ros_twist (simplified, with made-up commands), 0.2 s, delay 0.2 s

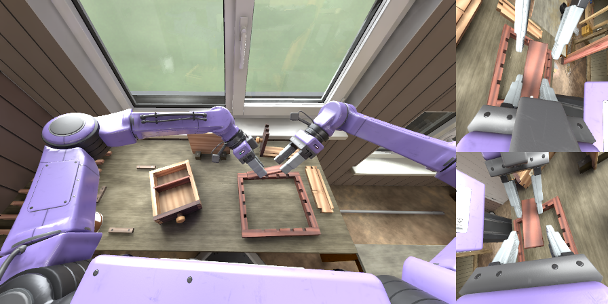R 410 -161 156, -41 63 -66, 87 3 -50, 58. L 398 -90 138, -35 -66 -67, -87 -4 50, 39. Base. Head 3 53. Camera 125 4 584, 61 3 -79, 6 -100 0

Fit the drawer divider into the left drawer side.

right_twist: {linear: {x: 0.000, y: 0.000, z: 0.000}, angular: {x: 0.00, y: 0.00, z: 0.00}}
right_gripper: {position: 0.018}
left_twist: {linear: {x: 0.000, y: 0.000, z: 0.000}, angular: {x: 0.00, y: 0.00, z: 0.00}}
left_gripper: {position: 0.029}
cmd_vel: {linear: {x: 0.000, y: 0.000}, angular: {z: 0.00}}
head: {pan: 0.00, tilt: 0.00}
